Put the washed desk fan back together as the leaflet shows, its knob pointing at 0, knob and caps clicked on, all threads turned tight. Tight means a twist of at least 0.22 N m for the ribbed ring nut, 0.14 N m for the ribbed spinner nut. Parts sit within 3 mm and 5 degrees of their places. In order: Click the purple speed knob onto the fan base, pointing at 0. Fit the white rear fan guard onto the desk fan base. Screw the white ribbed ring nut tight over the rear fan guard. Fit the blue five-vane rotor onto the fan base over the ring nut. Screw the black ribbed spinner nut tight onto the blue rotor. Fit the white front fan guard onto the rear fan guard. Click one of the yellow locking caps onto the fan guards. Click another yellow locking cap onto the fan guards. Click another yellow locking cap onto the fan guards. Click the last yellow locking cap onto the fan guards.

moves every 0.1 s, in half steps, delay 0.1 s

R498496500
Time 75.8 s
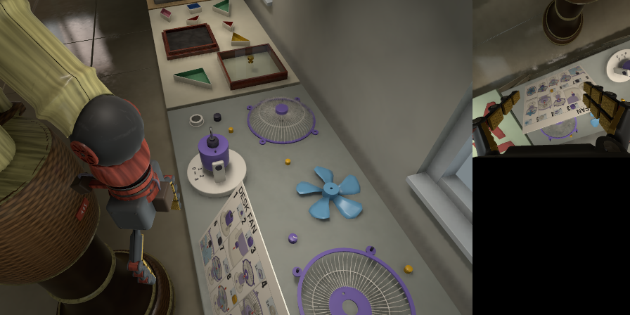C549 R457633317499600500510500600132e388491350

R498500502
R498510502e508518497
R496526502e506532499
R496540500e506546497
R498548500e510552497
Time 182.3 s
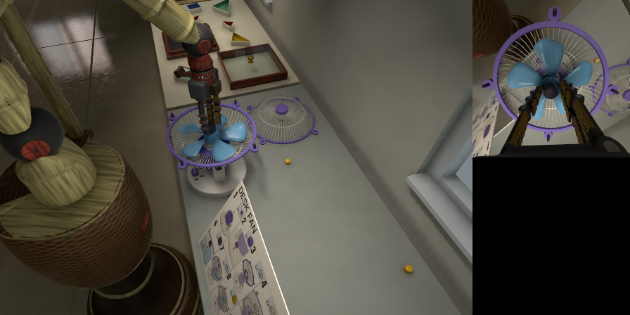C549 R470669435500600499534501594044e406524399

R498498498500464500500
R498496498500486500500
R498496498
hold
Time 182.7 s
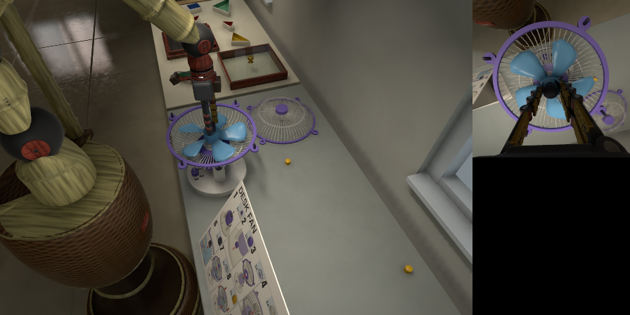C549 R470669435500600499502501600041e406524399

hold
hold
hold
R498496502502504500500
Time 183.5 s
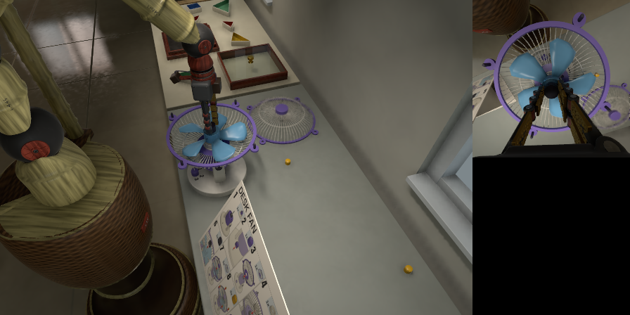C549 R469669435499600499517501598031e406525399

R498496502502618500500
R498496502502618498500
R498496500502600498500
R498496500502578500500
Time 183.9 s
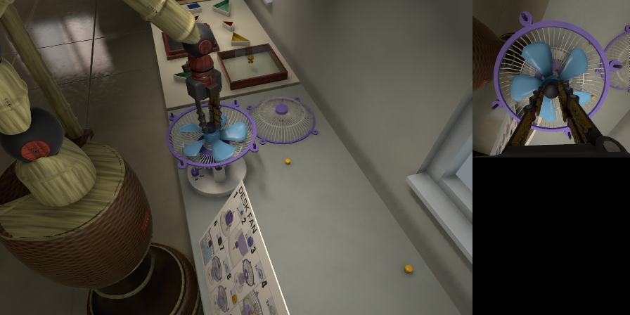C549 R469669435499600499580501560031e406525399

R498496500502566500500
R498496500500562498500
R498496500500554498500
R498496500502544498500
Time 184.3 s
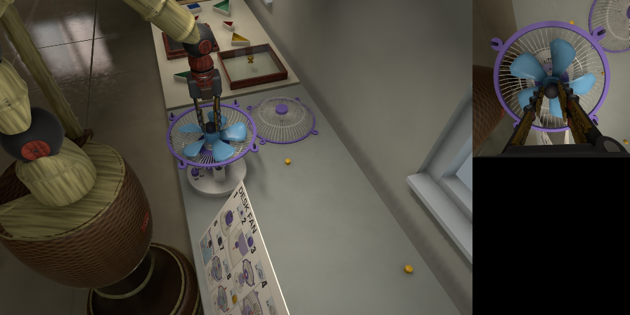C549 R469669435499600499598501520031e406525399

R498496498502528500500
hold
hold
hold
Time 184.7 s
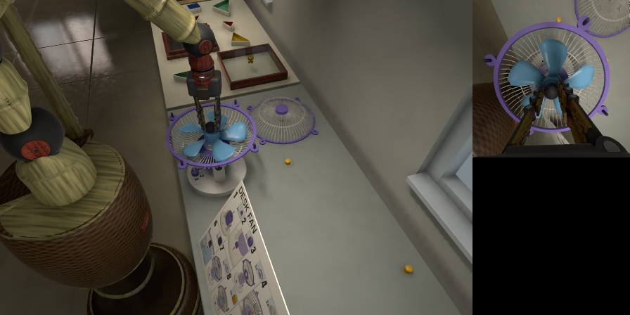C549 R470669435499600500600501496031e407525399

hold
R496496496500502498513
hold
hold
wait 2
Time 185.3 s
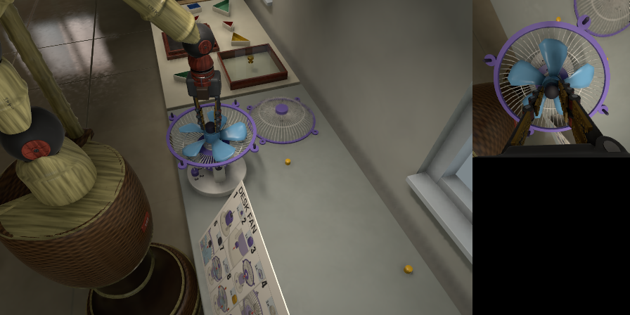C549 R469669435499600499600501495034e406524399

hold
R500486500
R500468500
R509450509500498500500
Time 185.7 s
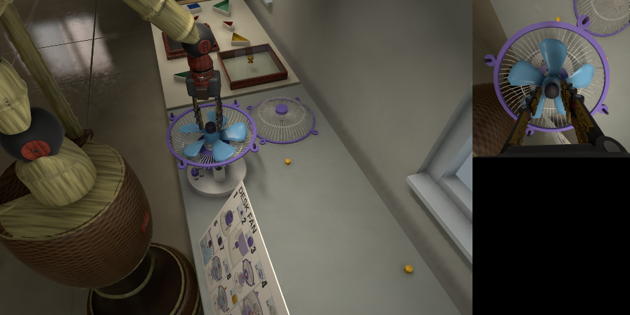C549 R469669435499600499600501495044e406524399

R520446524500492500500
R543458548500486500530
R565478570500478500500
R581496587500474502500
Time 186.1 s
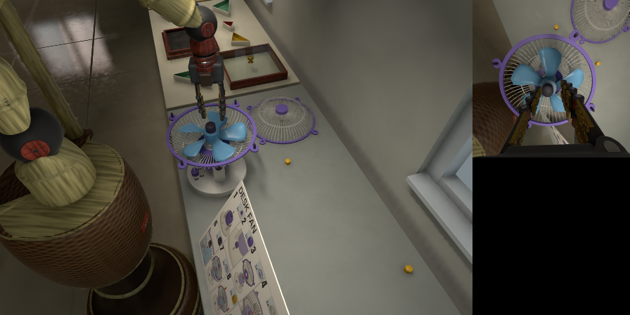C549 R474659440500600500600500500044e405523399

R587504594500472500500
R585506594502472500500
R583506593502470498500
R583510593502470498500
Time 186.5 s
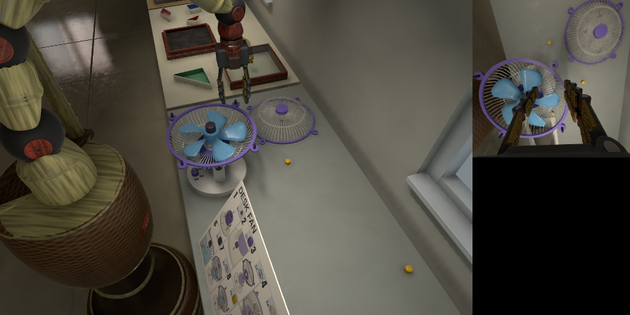C549 R492660459499600499598502518064e420531411

R585516592502472498500
R583532589502474498500
R576554581502474498500
R569572576502476498500
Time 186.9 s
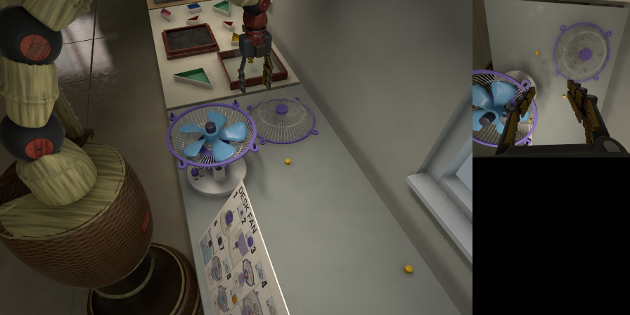C549 R507663475498600498594502535074e435544424

R565582570504478498500
R565584570504478498500
R563586568504478498500
R561584567502480498500
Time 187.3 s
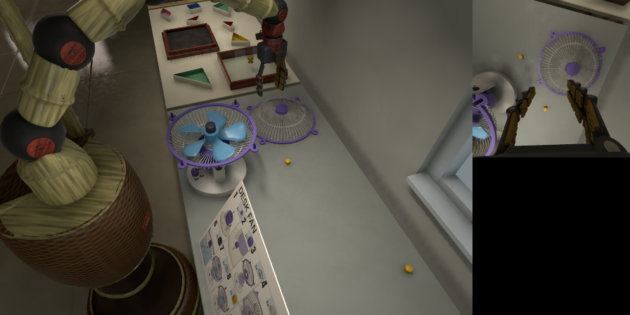C549 R523681492498600498585503552074e448564436

R554584559502482496500
R543576546504486496500
R525560526504490498500
R511536509
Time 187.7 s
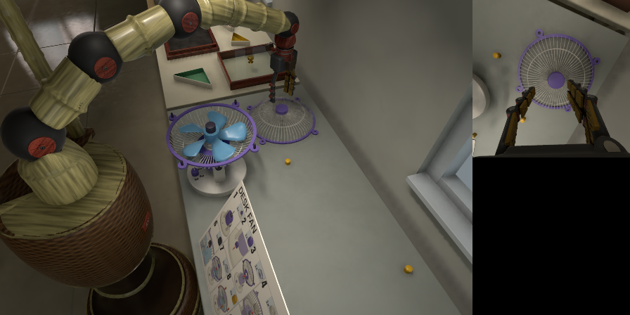C549 R535698505498600498578502563074e457589446

R502512500
hold
hold
hold
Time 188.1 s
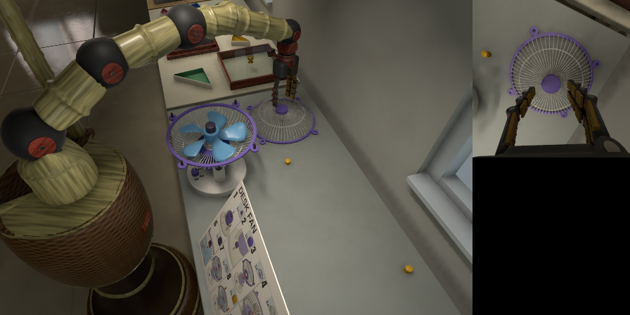C549 R537703507499600499577502564074e459595447

R498518498
R496538496500500498464
R493550495
R496542496
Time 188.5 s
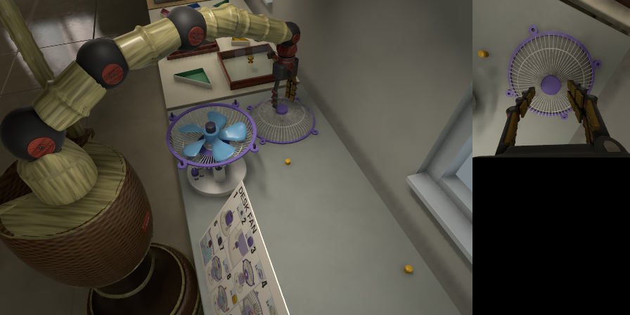C549 R537706507499600499577501564074e459597447

R498524498
hold
hold
hold
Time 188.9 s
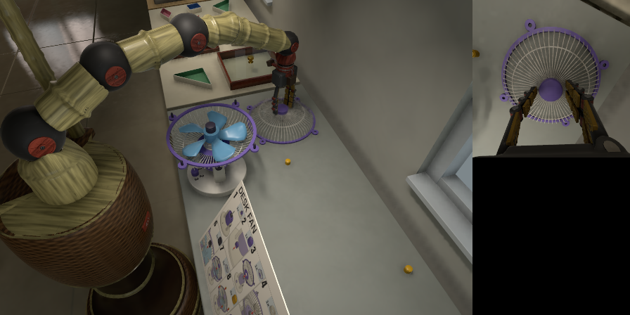C549 R537714507500600499577501564062e460601448

R496496496
hold
hold
hold
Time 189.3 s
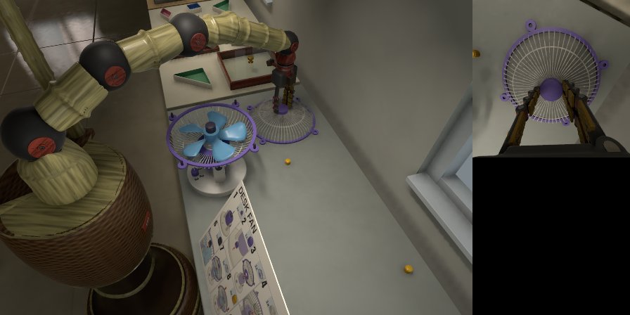C549 R536714506500600499577501564051e459601448

hold
R496478496
R496454496
R496418496
R491394493
